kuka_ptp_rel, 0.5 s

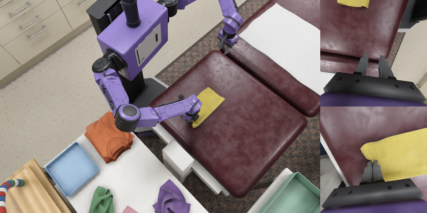R joints 106 32 56 104 -62 -71 96, 472 -108 782, 1 3 -100, 17 98 3, 6. L joints 88 73 103 122 53 124 -93, 418 280 941, 0 0 -100, -99 17 0, 32. Torso joints 672. Base. Camera 654 -547 2024, -26 30 -92, 80 60 -4

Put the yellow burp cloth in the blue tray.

R: PTP_REL {A1 -0.01, A2 -0.29, A3 0.02, A4 -0.15, A5 0.11, A6 0.01, A7 0.06}
R: GRIP(0.0)
